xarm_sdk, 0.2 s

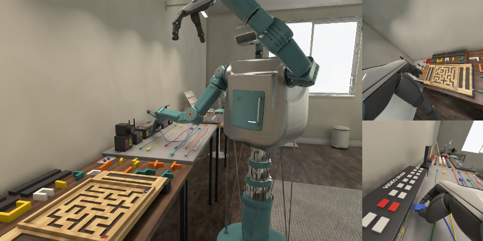R 257 -764 50, 30 -45 -84, -82 -57 1, 0, tips 8 41 121, 15 66 126, 7 45 63. L 558 100 574, 0 0 -100, -100 0 0, 96, tips 15 12 123, 21 -106 124, 4 -106 125. Base. Camera 1066 794 436, -55 -81 -18, -83 56 0
right.set_servo_cartesian([257.0, -764.1, 49.7, 179.4, -32.7, -55.2])
right.set_gripper_position(0)
right.move_thumb(7.6, 41.0, 120.9)
right.move_index(15.1, 66.1, 125.6)
right.move_middle(6.7, 44.7, 62.6)
left.set_servo_cartesian([557.6, 100.3, 574.2, 179.9, -0.1, -90.0])
left.set_gripper_position(850)
left.move_thumb(15.2, 12.0, 123.1)
left.move_index(21.2, -105.7, 124.2)
left.move_middle(4.1, -106.2, 125.3)
base.move(0.0, 0.0, 0.0)

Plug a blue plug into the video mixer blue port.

right.set_servo_cartesian([263.4, -766.3, 48.3, 179.5, -32.8, -56.7])
right.move_thumb(21.3, 78.3, 97.5)
right.move_index(26.4, 16.3, 94.6)
right.move_middle(6.7, 45.0, 63.0)
left.set_servo_cartesian([558.8, 99.0, 573.8, 179.9, -0.1, -90.0])
